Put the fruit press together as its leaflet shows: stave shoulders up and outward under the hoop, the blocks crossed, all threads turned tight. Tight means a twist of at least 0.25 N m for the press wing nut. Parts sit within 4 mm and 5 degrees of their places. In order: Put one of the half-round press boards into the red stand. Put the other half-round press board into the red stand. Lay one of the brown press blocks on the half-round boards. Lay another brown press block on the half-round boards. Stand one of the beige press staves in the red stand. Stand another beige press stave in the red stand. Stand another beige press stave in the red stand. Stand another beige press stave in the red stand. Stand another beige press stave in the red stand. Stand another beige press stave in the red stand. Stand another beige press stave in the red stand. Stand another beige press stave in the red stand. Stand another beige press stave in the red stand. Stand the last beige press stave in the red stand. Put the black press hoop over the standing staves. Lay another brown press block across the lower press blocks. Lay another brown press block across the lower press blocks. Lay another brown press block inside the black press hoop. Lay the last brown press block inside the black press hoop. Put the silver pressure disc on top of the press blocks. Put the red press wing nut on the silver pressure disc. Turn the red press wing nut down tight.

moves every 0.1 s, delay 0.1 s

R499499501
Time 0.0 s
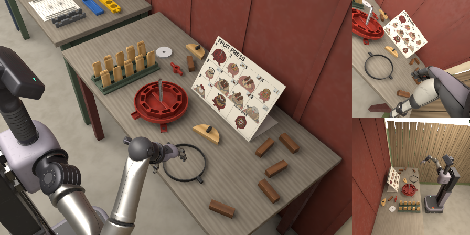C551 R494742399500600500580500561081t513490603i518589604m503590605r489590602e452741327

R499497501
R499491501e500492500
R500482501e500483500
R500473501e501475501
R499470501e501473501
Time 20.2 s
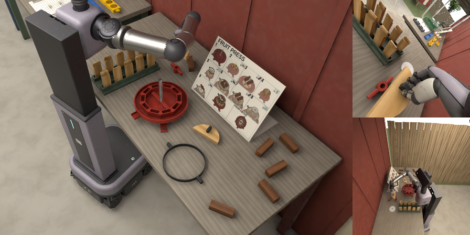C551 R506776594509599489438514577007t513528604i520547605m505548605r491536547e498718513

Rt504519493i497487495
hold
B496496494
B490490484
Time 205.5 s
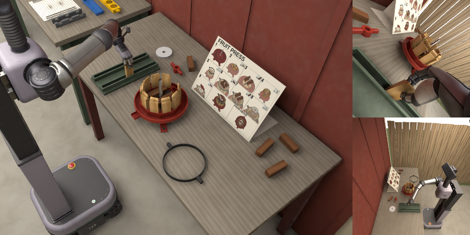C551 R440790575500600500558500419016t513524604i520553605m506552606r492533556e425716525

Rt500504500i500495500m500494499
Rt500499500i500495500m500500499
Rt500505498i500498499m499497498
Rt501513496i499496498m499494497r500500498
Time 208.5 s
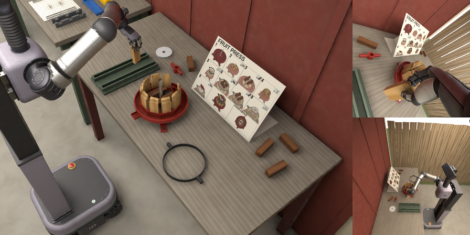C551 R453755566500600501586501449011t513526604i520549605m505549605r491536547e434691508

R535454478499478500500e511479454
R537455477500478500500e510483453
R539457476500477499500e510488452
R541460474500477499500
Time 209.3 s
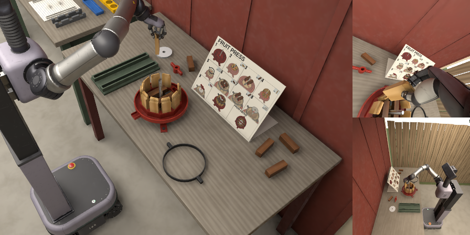C551 R484727548500600500600500505011t512526604i520549605m505549605r491536547e442682472

R545511472500478499500
R539529476500478499500
R528544482500477499500
R519553488500477500500
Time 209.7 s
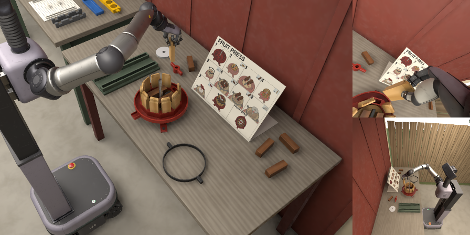C551 R497733540500600500596500528011t512526604i520549605m505549605r491536547e446688463

R511558493500477500500e510531482
R507560496500478500500e509530487
R503562498500483499500e508529492
R501560498500489499500e507525498
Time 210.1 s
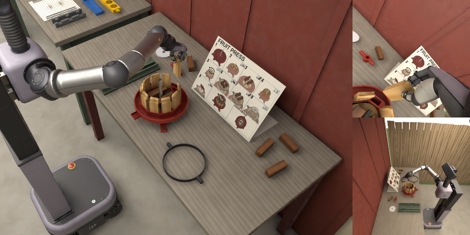C551 R502756537500600500583500555011t512526604i520549605m505549605r491536547e450701457

R499550499500494500500
R498537500
R498521500
hold
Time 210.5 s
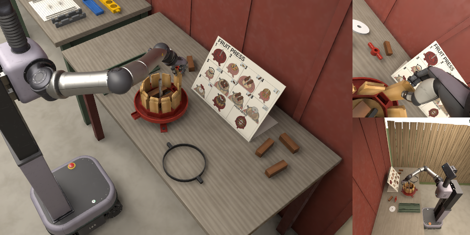C551 R502771537500600500580501559011t512526604i520549605m505549605r491536547e452706458

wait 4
R499498501
hold
hold
R497498500
R495499499500500499500
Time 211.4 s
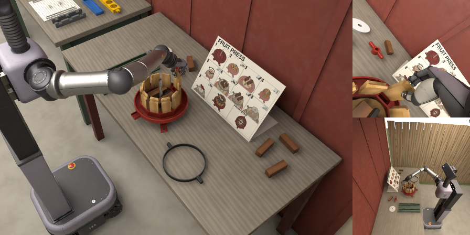C551 R502771537500600500581500559011t512526604i520549605m505549605r491536547e452706458

R493499498499500498500
R492500498499500497500
R493500498
R494502499499500499500
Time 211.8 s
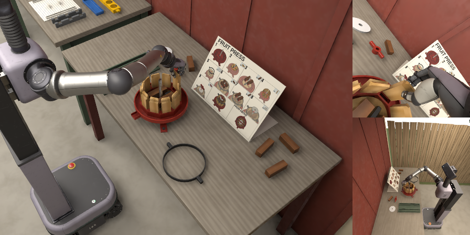C551 R501772536502600499581499559011t512526604i520549605m505549605r491536547e451706456

R496503499
R498505500
R498506500
R499506500
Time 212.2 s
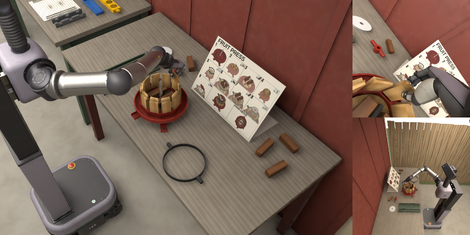C551 R500773536502600498581499559011t512526604i520549605m505549605r491536547e451706456

R499505500
R499505500
R499505501
R498505501
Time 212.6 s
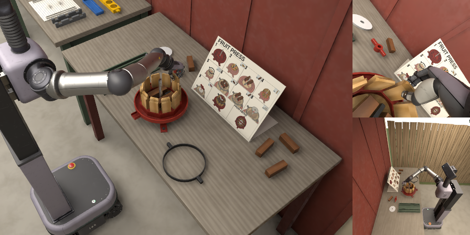C551 R500775535502600498580499559011t512526604i520549605m505549605r491536547e451707457

R498505501
R498505500
R499506500
R499506500
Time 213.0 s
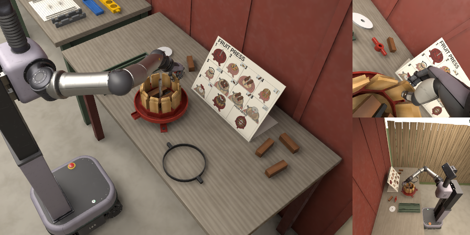C551 R500777536502600498581499559011t512526604i520549605m505549605r491536547e452707457

R499505500
R499505500
R499504500
hold
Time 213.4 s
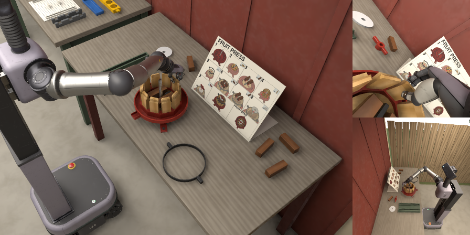C551 R500780535502600498580499559011t512526604i520549605m505549605r491536547e452708458

hold
hold
Rt501513496i499494498m500494497
Rt500504499i500498499m500498499
Rt500499500i500501500m500501500
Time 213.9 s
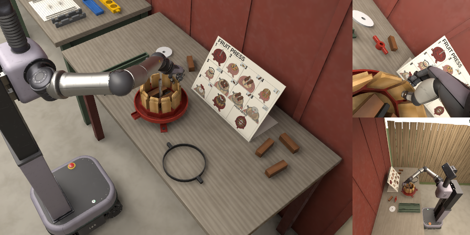C551 R500780535502600498581499559011t512526604i520550605m505550605r491536547e452709458

Rt500498500i500502500m500502500
Rt500497500i500503500m500503500
Rt500496500i500504500m500504500
Rt501496500i500506500m500507500r500499504
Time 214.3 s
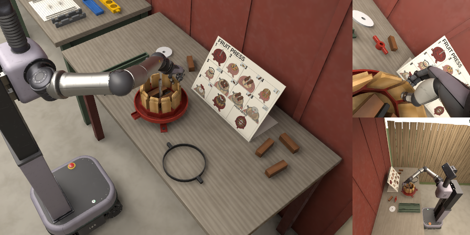C551 R500780535502600498581499559016t512523604i520552605m505552606r491536547e452709458

Rt501498500
Rr500499504
Ri500502500r500499504
Rr501499504
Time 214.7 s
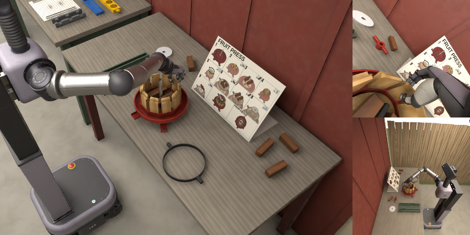C551 R500780535502600498581499559025t512520604i520557605m505559606r491535551e452709458

Rr501499504
hold
Rr500500501
hold
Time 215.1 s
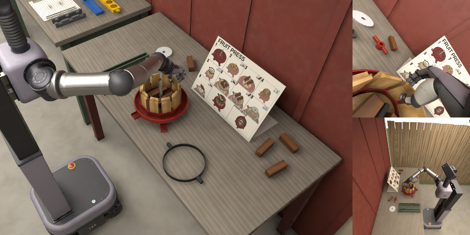C551 R500780535502600498581499559026t512520604i520559605m505559606r492534555e452709458

hold
R499482500500499499500
R499464500500497500500e496491489
R499447499500491500500
R498441497500484501500
